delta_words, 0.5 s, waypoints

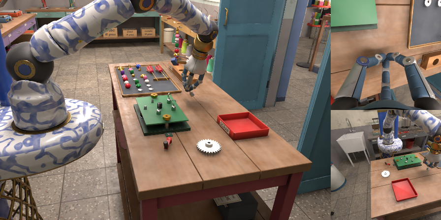R 101 387 1012, -20 95 24, 34 -16 93, 0, tips 0 -8 146, 8 5 146, -6 3 146. Base. Camera 1300, 1 44 90, 100 -2 0

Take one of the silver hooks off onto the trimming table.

R left 1 up 3 tipaway 18 tipleft 15t499506497i495495497m503497498
